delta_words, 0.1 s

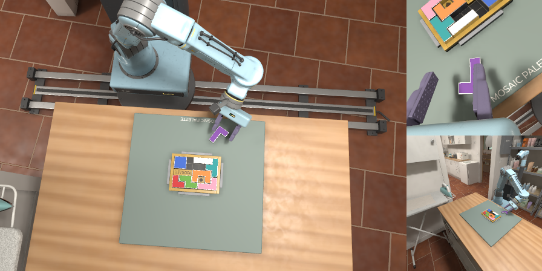R 36 957 239, -42 60 -68, -85 1 53, 50. Base. Camera 1028, -1 98 22, 100 1 0

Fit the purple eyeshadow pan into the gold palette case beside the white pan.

R right 6 down 15 away 17 cw 5
